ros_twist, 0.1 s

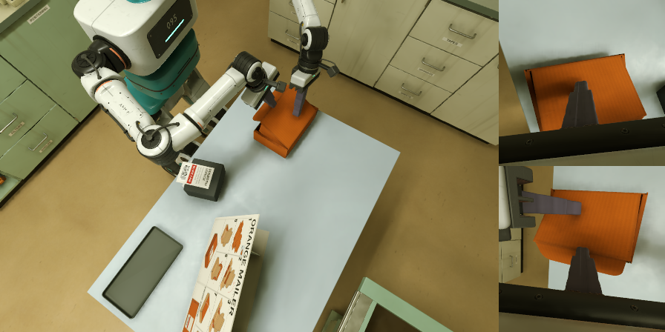R 486 16 145, 19 32 -93, -13 -93 -34, 0. L 573 45 111, 9 -35 -93, -13 -93 34, 0. Base. Camera 681 -493 955, -18 31 -93, 88 47 -1

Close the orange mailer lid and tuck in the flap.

right_twist: {linear: {x: -0.131, y: 0.021, z: -0.070}, angular: {x: 0.00, y: 0.00, z: 0.00}}
right_gripper: {position: 0.000}
left_twist: {linear: {x: 0.000, y: 0.000, z: 0.000}, angular: {x: 0.00, y: 0.00, z: 0.00}}
left_gripper: {position: 0.000}
cmd_vel: {linear: {x: 0.000, y: 0.000}, angular: {z: 0.00}}
